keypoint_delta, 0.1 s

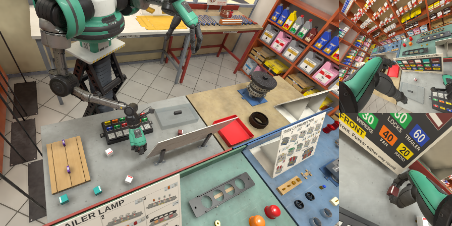R 2 838 483, -1 100 -1, 47 0 -88, 24, tips 15 26 124, 23 65 125, 6 65 125, -10 40 65, -21 39 59. L 102 317 631, 0 100 0, -87 0 49, 96, tips 15 12 123, 21 -106 124, 4 -106 125, -13 -107 122, -28 -104 102. Base. Camera 871, 14 74 66, 98 -19 0

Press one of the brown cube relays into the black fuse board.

R500486500508499486493499514t502516495i499493498m500492497r500500497l501500497 L500500500 B500500500
